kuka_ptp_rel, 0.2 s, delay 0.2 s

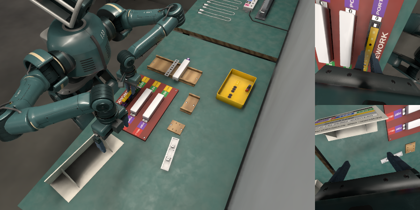R joints 116 51 -96 94 -72 104 -136, 460 -269 994, 0 0 -100, 0 100 0, 110. L joints 107 20 -104 130 -83 74 22, 271 33 824, 0 0 -100, -100 -8 0, 17. Torso joints 259. Base. Camera 810 -506 1682, -35 50 -79, 83 56 -1

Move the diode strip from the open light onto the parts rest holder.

R: PTP_REL {A1 0.02, A2 0.06, A3 0.01, A4 0.03, A5 0.01, A6 0.01, A7 -0.02}
L: PTP_REL {A1 1.47, A2 9.77, A3 -2.42, A4 1.92, A5 -0.24, A6 1.01, A7 -7.99}
L: GRIP(12.5)
